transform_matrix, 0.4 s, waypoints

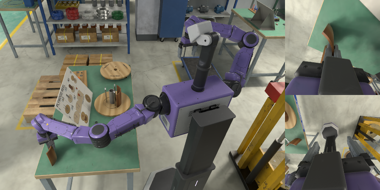R 402 -136 1297, 0 0 -100, 0 -100 0, 94. L 207 788 963, 0 0 -100, 10 -99 0, 9. Base. Camera -617 575 1981, 70 -28 -66, -35 -94 3
right matrix: 1.000 -0.001 0.000 0.402 -0.001 -1.000 0.000 -0.136 0.000 0.000 -1.000 1.297; gripper: 0.094
left matrix: 0.995 0.102 -0.002 0.207 0.102 -0.995 -0.001 0.788 -0.002 0.001 -1.000 0.963; gripper: 0.009
base: 0.000 0.000 0.000

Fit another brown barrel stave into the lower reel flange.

right matrix: 1.000 -0.001 -0.001 0.402 -0.001 -1.000 0.000 -0.136 -0.001 0.000 -1.000 1.297
left matrix: 0.990 -0.141 -0.001 0.208 -0.141 -0.990 -0.002 0.748 -0.001 0.002 -1.000 1.029; gripper: 0.006
base: 0.000 0.000 -0.001
